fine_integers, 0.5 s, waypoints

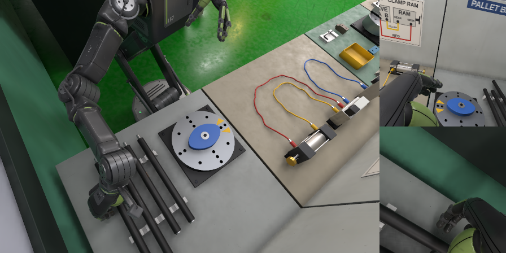R 474 -639 66, 14 14 -98, -19 -97 -16, 35, tips 15 22 124, 24 72 125, 6 72 125, -10 40 66, -21 39 60. L 306 -106 316, 21 -73 -65, -98 -17 -12, 96, tips 15 12 123, 21 -106 124, 4 -106 125, -13 -107 122, -28 -104 102. Base. Camera 609 -559 721, -23 38 -90, 73 68 10
47356,-63872,6647,-29672,3004,-1931,3491,1496,2202,12434,2372,7194,12533,601,7190,12496,-986,4029,6608,-2139,3902,5983,30604,-10619,31586,18792,-16662,9702,9600,1505,1198,12309,2111,-10565,12424,397,-10619,12530,-1256,-10691,12154,-2814,-10437,10222,0,0,0

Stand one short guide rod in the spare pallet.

47177,-63580,3259,-29591,3155,-589,3495,1511,2207,12449,2369,7198,12531,598,7195,12493,-992,3986,6537,-2108,3925,6012,30642,-10617,31565,18789,-16658,9697,9600,1502,1196,12309,2112,-10563,12425,397,-10616,12531,-1257,-10692,12153,-2815,-10435,10223,8,6,3
